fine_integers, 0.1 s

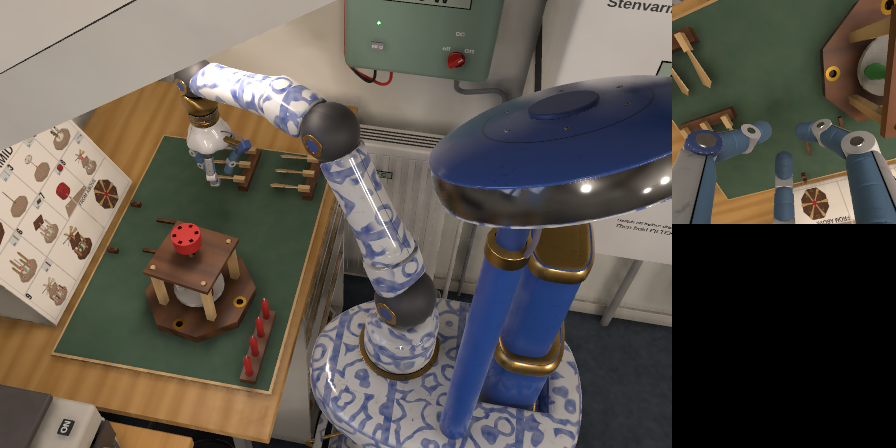R 489 -247 993, -5 0 -100, 76 65 -3, 27, tips 0 -22 146, 18 10 145, -19 11 146. Base. Camera 52 721 2062, 12 -63 -77, -98 -19 0
48859,-24749,99348,-12950,-28151,229,2660,0,-2193,14591,1765,1028,14545,-1861,1086,14561,0,0,0

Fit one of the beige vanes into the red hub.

48762,-29996,96194,-15552,-26795,401,2959,0,-2307,14673,1985,1166,14624,-1988,1120,14647,18,-18,0
